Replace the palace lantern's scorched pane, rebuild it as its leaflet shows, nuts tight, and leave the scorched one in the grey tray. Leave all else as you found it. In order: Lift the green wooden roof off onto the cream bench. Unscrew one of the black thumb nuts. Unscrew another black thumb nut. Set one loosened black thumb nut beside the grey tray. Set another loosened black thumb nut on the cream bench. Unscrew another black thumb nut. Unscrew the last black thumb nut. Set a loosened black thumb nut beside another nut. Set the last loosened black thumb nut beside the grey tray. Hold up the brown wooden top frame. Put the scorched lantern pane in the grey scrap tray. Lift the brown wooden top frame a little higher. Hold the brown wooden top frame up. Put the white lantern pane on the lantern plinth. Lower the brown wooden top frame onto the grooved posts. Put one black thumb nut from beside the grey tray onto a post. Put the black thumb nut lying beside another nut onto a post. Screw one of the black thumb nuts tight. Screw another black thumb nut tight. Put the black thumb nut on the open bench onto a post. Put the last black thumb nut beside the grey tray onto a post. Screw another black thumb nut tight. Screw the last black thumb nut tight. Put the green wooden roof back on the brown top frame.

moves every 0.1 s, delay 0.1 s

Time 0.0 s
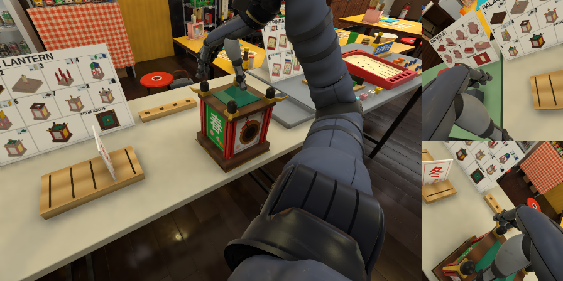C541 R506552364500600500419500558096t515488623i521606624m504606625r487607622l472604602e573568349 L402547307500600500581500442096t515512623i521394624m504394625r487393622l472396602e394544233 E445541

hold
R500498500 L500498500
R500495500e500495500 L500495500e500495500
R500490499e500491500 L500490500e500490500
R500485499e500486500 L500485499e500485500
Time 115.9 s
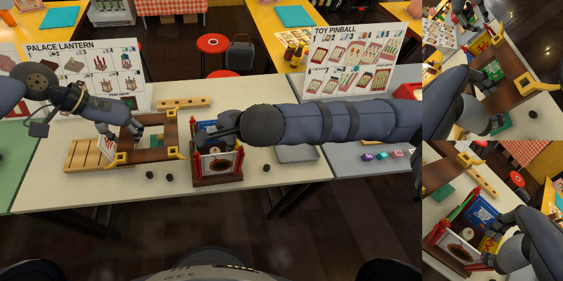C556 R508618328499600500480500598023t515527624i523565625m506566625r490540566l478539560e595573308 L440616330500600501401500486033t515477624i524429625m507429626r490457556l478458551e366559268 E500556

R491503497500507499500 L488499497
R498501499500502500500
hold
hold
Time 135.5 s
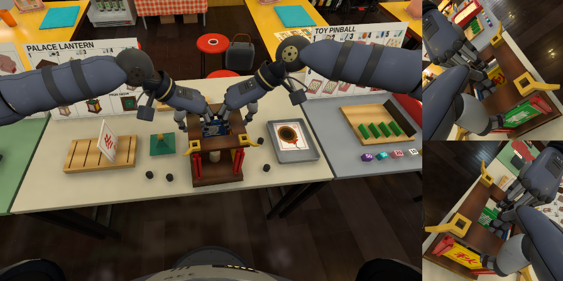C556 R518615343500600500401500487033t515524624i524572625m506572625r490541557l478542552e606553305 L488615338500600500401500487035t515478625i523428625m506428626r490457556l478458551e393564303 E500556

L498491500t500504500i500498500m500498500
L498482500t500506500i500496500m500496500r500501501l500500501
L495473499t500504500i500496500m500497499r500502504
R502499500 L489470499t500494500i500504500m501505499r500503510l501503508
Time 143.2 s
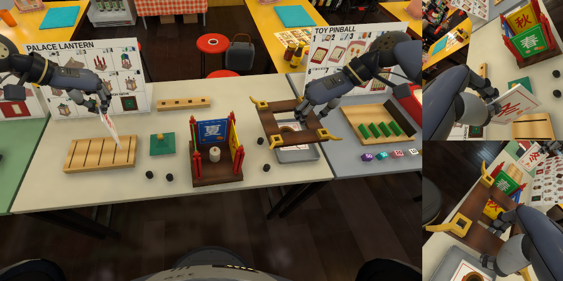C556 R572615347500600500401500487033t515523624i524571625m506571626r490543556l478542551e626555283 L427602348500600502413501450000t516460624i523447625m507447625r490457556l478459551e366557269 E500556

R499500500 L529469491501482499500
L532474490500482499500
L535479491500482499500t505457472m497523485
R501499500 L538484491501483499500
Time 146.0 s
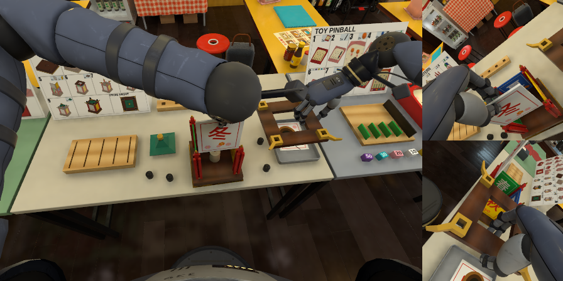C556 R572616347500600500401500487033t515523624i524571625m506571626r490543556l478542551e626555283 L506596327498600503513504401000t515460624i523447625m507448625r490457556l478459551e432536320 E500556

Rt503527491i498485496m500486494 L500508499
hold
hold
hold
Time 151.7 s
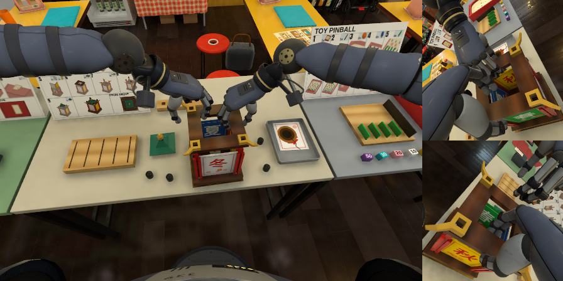C556 R519618345500600500401500487033t516523624i523571625m507571625r490543556l478542551e604555306 L486603340500600500403500477052t515487624i523420625m506420625r490460566l478461560e391541303 E500556

L497499501
R500499499
hold
L501500499
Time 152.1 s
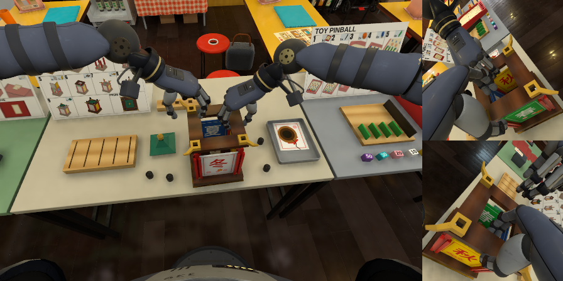C556 R519618345500600500401500487033t516523624i523571625m507571625r490543556l478542551e604555306 L485603341500600500401500486052t515487624i523420625m506420625r490460566l478461560e391542303 E500556

R500500500 L503507500
L508517501
Rt502527492i499486497m498485495 L509522501
R501499500 L508520501
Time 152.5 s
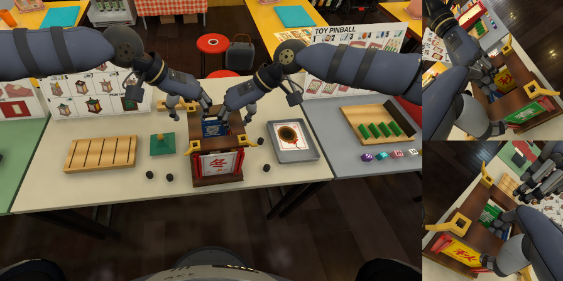C556 R519618345500600500401500487033t516523624i523571625m507571625r490543556l478542551e605555306 L486606341500600500401500486052t515487624i523420625m506420625r490460566l478461560e393544304 E500556

L504517500
L502514500
L500514499
L500513500t500498500i500501500m500502500e501503501
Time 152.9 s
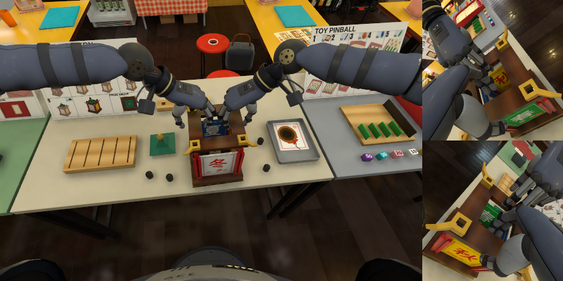C556 R519618345500600500401500487033t516523624i523572626m506571625r490543556l478542551e604555306 L489615341500600500401500486052t515487624i523420625m506420625r490460566l478461560e395549306 E500556

L500509500500501500500t500489500i500510500m500510500
L500503500t500487500i500512500m500512500
Lt500488500i500511500m500512500
Lt500497500i500502500m500501499
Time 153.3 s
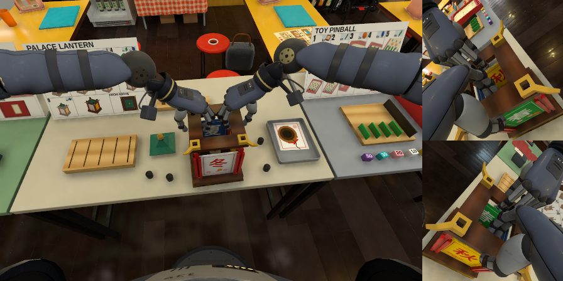C556 R519618345500600500401500487033t516523624i523572626m506571625r490543556l478542551e604555305 L489618341500600500401500487036t515479624i524428625m507428626r490460566l478461560e396549307 E500556

Lt501496499m500502498r500500499l500500499
Rt501526492i499485496m500485494 Lt501490498i499504499m499504498r500500497l501500497
Lt501487497i499506498m499507498
Lr500500497l501499497
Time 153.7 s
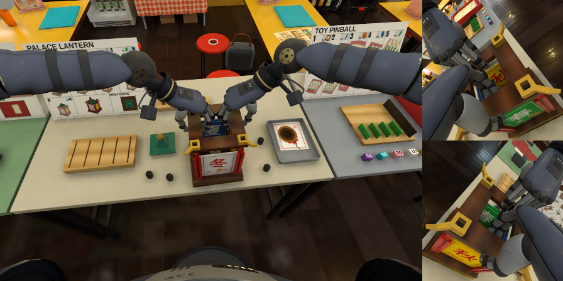C556 R519618345500600500401500487033t516523624i524572626m506571625r490543556l478542551e605555306 L489618341500600500401500487035t515478624i523428626m506428625r490460564l479461558e396549307 E500556

Lt501487497i500508498m500509498r500500497l501499497
R500501499500499501500 L500501499500499501500
R499504500499498502500 L500504498500498502500r500500497l500500498
R500506500 L500506498499498501500r500499497l500500498
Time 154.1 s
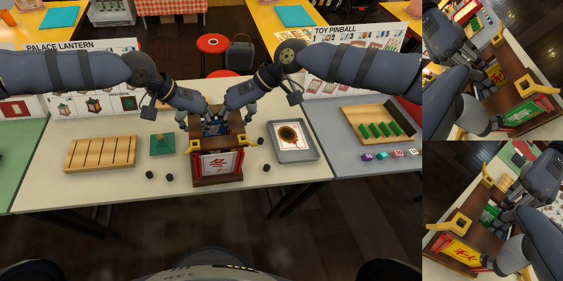C556 R519618345499600500401499486033t516523624i524572626m506571625r490543556l478542551e604556306 L489618341499600500401499486034t515478624i524429625m506428625r490460561l479460555e396548307 E500556

R500507500500499501500 L500507499
R500507500 L500507500t501486497i499507499r500499497l500499498
R500506499 L500506499
R500504499 L500504499
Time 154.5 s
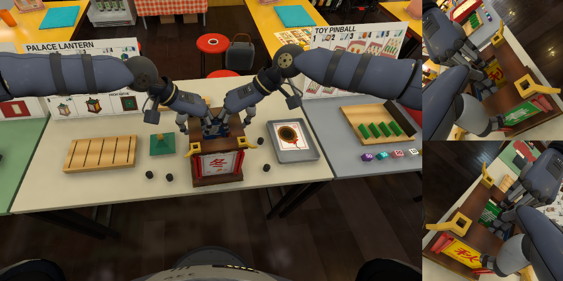C556 R519621345499600499401498485033t516523624i524571626m506571625r490543556l478542551e604558306 L489621341499600499401498485034t515478624i524429625m506429625r490459558l479460553e396550307 E500556

Lr500499499l500499499
hold
hold
R500501500 L500502500501501500500
R500504500501501500500 L500504500501501501500
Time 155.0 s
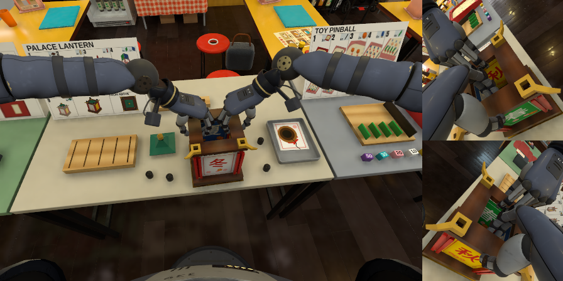C556 R519623345498600499401498485033t516523624i524571626m506571625r490543556l478542551e604558306 L489622340499600499401498485034t515478624i524429625m506429625r490458556l478459551e396550307 E500556

R500506499 L500506500
R501506499 L500506500
R501506500500500501500 L500506500
R500506500e500499500 L500506500
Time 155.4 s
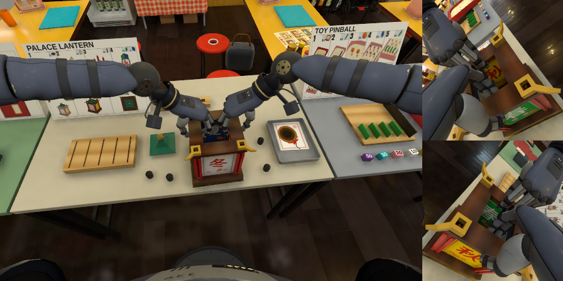C556 R519625345499600500401499486033t516523624i524571626m506571625r490543556l478542551e604560305 L489625341498600500401498486034t515478624i524429625m506429625r490458556l478458551e397552308 E500556

R500506500e500499500 L500506500
R500505500 L500506500
hold
hold
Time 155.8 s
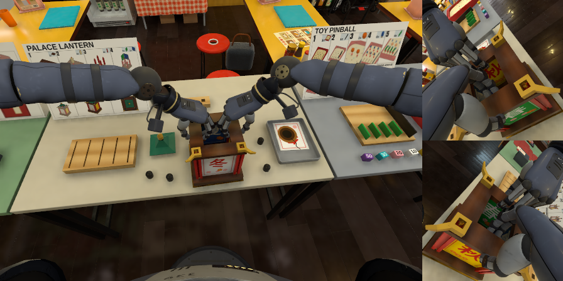C556 R519628345498600500401498486033t516523624i524571626m506571625r490543556l478542551e604560306 L489628341498600500401498486034t515478624i524429625m506429625r490458556l478458551e398553308 E500556

hold
R501499500t500514497i499493498m500492497 L498500499500501500500t500493499i500504499m500504499
R502499500500501500500t501500500i500499500m500499500 L497500499t499500500i500501500m500501500
Rt500498500i500501500m500501500 L497500500500500500500t500502500i500499500m500499500
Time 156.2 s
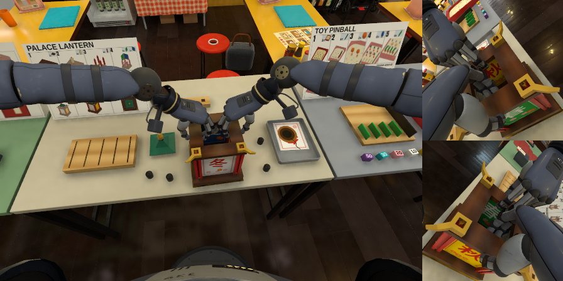C556 R519628345498600500401498487035t516523624i524573626m506573626r490543556l478542551e604560306 L488628341498600500401498487035t515478624i524428625m507428626r490458556l478458551e397553308 E500556

R502498500500500500500t500497500i500502500m500502500 L498499500t500503500i500498500m500498500
R502492500500499500500t500496500i500503500m500502500 L499492499t500504500i500497500m500497500
R502484500t500495500i500503499m500503499r500499502l500499501e502497499 L499482499t500503500e498488498
R501478500m500503499r500497504l501497503e504489498 L500474500m500499499
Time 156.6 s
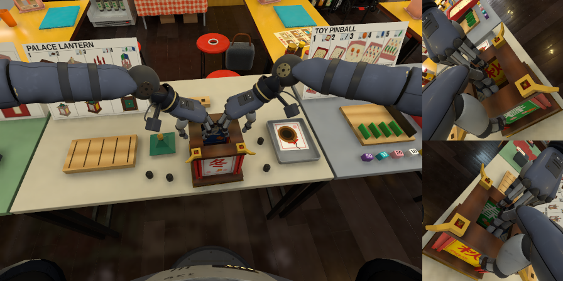C556 R520624345498600500401498486042t516519624i524576626m506576626r490543556l478542551e605559305 L488624341498600500401498486043t515482624i524424626m507424626r490458556l478458551e396551307 E500556

R501474499t499501500i500499499m500499499r500497510l501497509 L499469499500499500500t500499500i500501500m500501499r500502510l501502508
R505468503t500509499i499495500m500495499r500499508l501499507 L489468496500494500500t500494500i499503500m500504499r500502509
R512466508500501500500t499503500i500498500m500497500r500500506l500500505 L476471493500487500500t500497500i500503500m500503500r500501508
R523477517500502499500t500506499i499498500m500498500r500500501 L462483490500481499500t500496500i500503500
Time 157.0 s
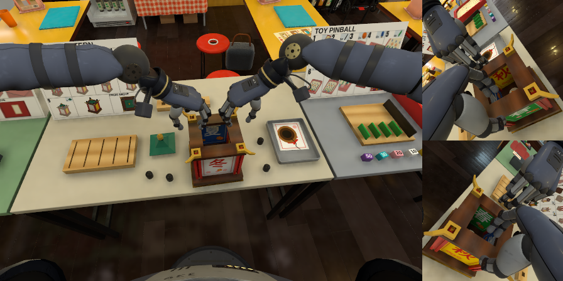C556 R521613346498600500401498486037t515522624i524574625m506574625r490540565l479539558e606555304 L484612340498600500402498480038t515479624i524426626m507426625r490460565l479461558e393545305 E500556

R533492523500502499500t501514497i499493499m500493499r500500498l500501498e506496495 L454495487500476499500t500501500i500501500
R538499526499502499500t500502500i500499500m500499500r500500501l501500500e506498496 L451499487500474499500
R540501528500502499500t500494502r500500501 L451500487500474499500
R539506527500502499500t499490502i501503501m500503501 L451502487500473500500e471507452
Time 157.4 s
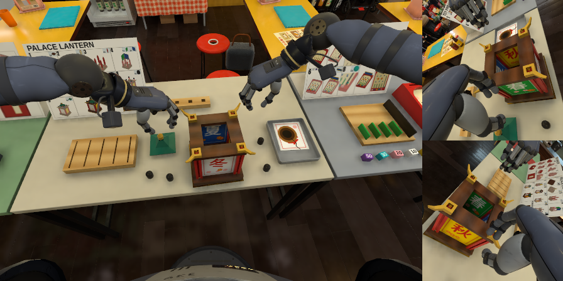C556 R539609358499600500401499490030t515527624i523572625m506572625r490540566l479539559e610552302 L461609334500600500419500441037t515479624i524428626m507427625r490460566l479461559e373543282 E500556

R535513524500503499500l500500501 L453505487500474500500e476508453
R524527516t500498500 L463519490499480500500
R512540508 L474535493499487500500
R504547505 L487545497
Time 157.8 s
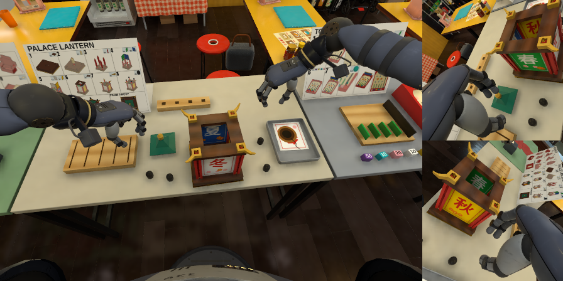C556 R550620366500600500400500492037t515521624i524573625m506573625r490540566l479539560e608559303 L445618330501600500441500419037t515479624i524428626m507427625r490460566l479461559e365549267 E500556

R501548502e492520504 L497550500
R500548501e491520503 L500552500500500501500
R499547500e489523503 L500551499
R500547499e487524504 L500550499
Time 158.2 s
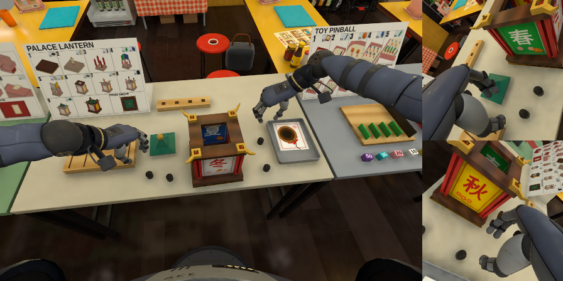C556 R550642366500600500400500492037t515521625i524573625m506573625r490540566l479539560e604569304 L443640329500600500442500419037t515479624i524428626m507427625r490460566l479461559e367556272 E500556

R500544499 L500548500
R499535500 L500539500
R500524500 L500527500
R500512499 L500514499
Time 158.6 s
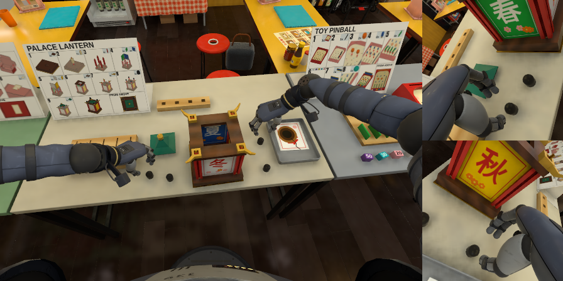C556 R550658366500600500400500492037t515521625i524573625m506573625r490540566l479539560e599578304 L444658329500600500442500419037t515479624i524428626m507427625r490460566l479461559e371565276 E500556

R501503499
L500499500
hold
R500501500 L500501500
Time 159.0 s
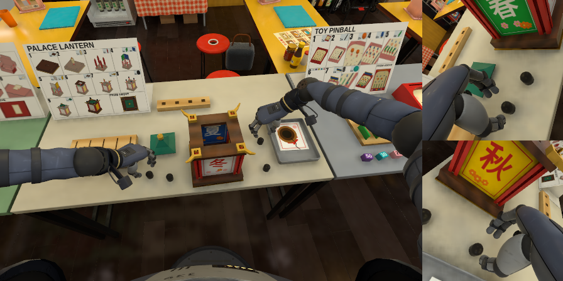C556 R550659366500600500400500492037t515521625i524573625m506573625r490540566l479539560e598578305 L444659329500600500442500419037t515479624i524428626m507427625r490460566l479461559e371566277 E500556

R501509499 L501509501
R501517498 L501517501
R501519499 L501519500
R501518500 L501518500e505510505
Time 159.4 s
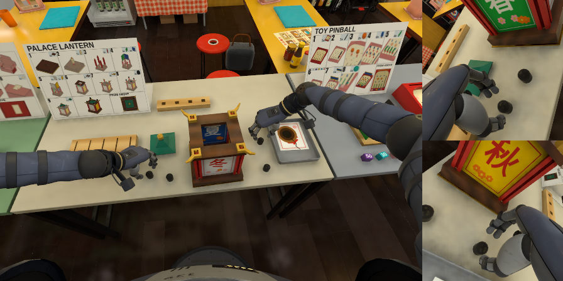C556 R550664366500600500400500492037t515521625i524573625m506573625r490540566l479539560e597581305 L444664329500600500442500419037t515479624i524428626m507427625r490460566l479461559e372568278 E500556

R500517500 L500517500
R500515499t500505500i500496500m500496500 L500515500t500497500i500505500m500504500
R500508500t500513500i500488500m500488500 L500509500t500489500i500512500m500512500
Ri500488500m500488500 Lt500489500i500512500m500512500
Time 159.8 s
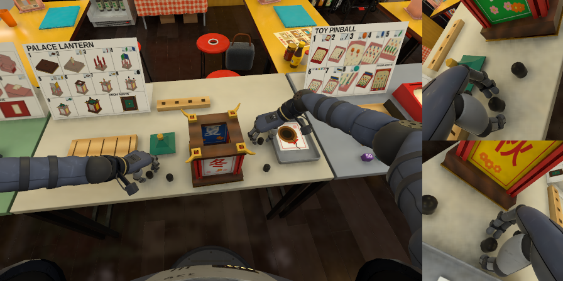C556 R550671366500600500400500492029t515525625i524569626m506569625r490540566l479539560e593586305 L444671329500600500442500419029t515476624i524432626m507431625r490460566l479461559e374573279 E500556

R500500500t500503499i500498499m500499499 Lt500490500i500506500m500505500
Rt501506498i499498499m500498499r500500498l500500499 Lt500501500
Rt501512496i499496498m500496497r500500497l501500497 Lt501496499i499503499m500502499r500500499
Rt501512497i499494499m499494498 Lt501492497i499506498m499506498r500500497l500500498
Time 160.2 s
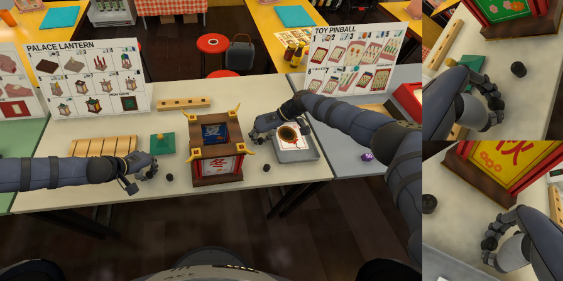C556 R550671366500600500400500492019t515531624i524565625m507565625r490540565l479539558e593586305 L444671329500600500442500419020t515472625i524437626m507436626r490460566l479461559e374573279 E500556

Rt500509498i499495499r500500497 Lt501487496i499507497m499507497
Rr500500497l501500497 Li499507498r500500497l501500497
R500498499 L500498499t501487497i499508498m500506498r500500497
R500489499r500500497e507489501 L500488499l501500498
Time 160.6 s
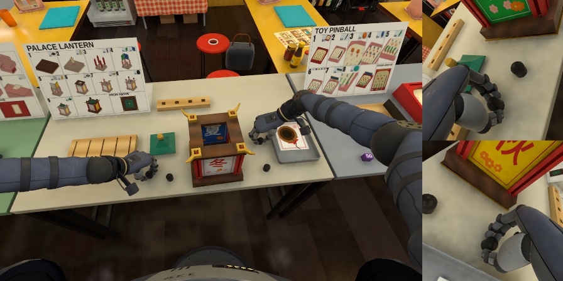C556 R550671365500600500400500492018t515531624i523564625m506564625r490540561l480539555e593585305 L444671329500600500442500419017t515471624i524438625m506438625r491460562l479460556e374573279 E500556

R500477500r500500497l500500498 L500476500r500500497l500500498
R500464500 L500464500i499507498l500500498
R501455499 L500455499r499500497l500500498
R501451500m501496499r500501498l500501499 L501451500
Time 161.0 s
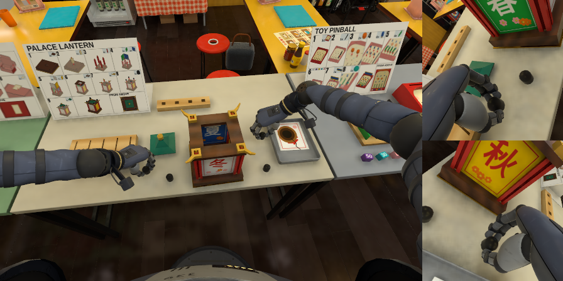C556 R551656365500600500400500492018t515531624i523564625m506564625r491540558l479539553e601576304 L444656329500600500442500419017t515471624i524439626m506438625r490460559l479460554e370564276 E500556

R500451500e515473498 L500451500r500499498l500499498e492471490
R500452500e512473499 L500451500e492473490
R500452500r499501499l500501499e511475498 L500452500
R500452500e509477498 L500452500r499499499l500499499
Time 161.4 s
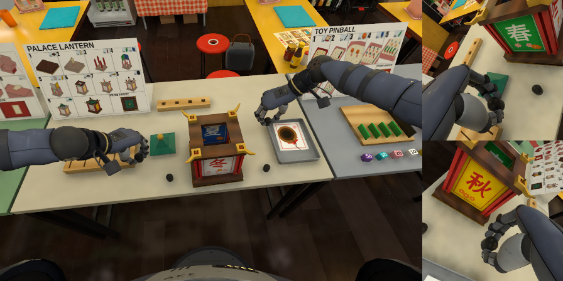C556 R551635365500600500400500492018t515531624i523564625m507564625r490541557l479540552e607565303 L444634329500600500442500419017t515471624i524439626m506438625r491459557l479459552e367553271 E500556

R499452500e507478498 L501451500
R495453499r500502499l500501499e505479498 L505453503500499500500
R491458499499498500500e500481501 L511458508499496500500r500499499
R485472498499487500500 L522473516499486500500
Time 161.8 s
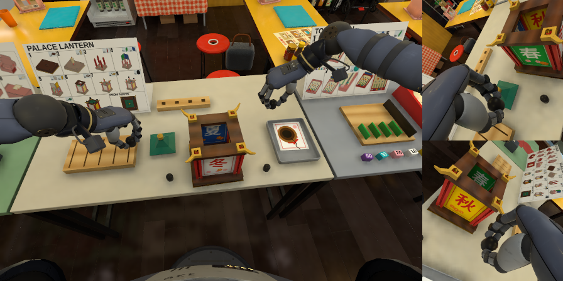C556 R549613365500600500400500491018t515531624i523564625m507564625r490543556l478542551e609555303 L446613331500600500444500417017t515471624i524439626m506438625r490458557l478459551e366546269 E500556

R478487498500475500500 L532489523499476500500
R473498498500471500500 L538500528500472500500
R470503497499470500500t500511497i499494498m499495498e461501523 L540504530500472500500e547493564
R468504495499470500500e457501523 L541504529501473500500e552495559
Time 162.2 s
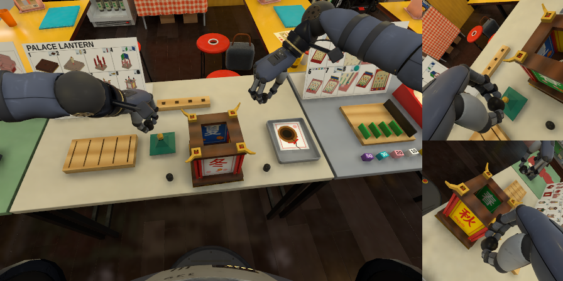C556 R537611363500600500412500452018t515531624i523564625m507564625r490543556l478542551e595555311 L462611342500600499480499402017t515471624i524439626m506438625r490458556l478459551e382543293 E500556

R466503494500470500500e454502520 L540503528501473500500e558500552
R466504494500470500500i500495499e452503517 L539504526501474500500e560503544
R468504495500471500500t500506498i500497499m500497499e452502514 L537504525501476500500
R475504496500476499500 L529503520500481500500
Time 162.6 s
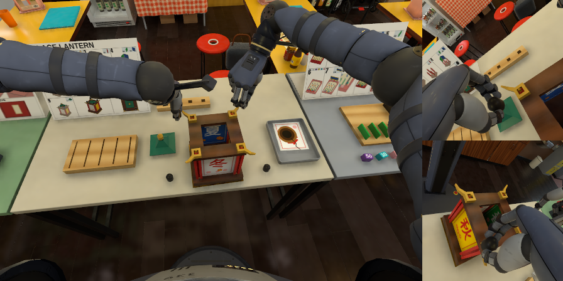C556 R524613362499600500439499421018t515531624i524564625m506564625r490543556l478542551e580556318 L477613353500600500515500401017t515471624i524439626m506438625r490458556l478459551e401543310 E500556

R482501497500483500500 L519502513500487500500
R490500498500492500500t500507498 L509500505501493500500
L503499500
hold
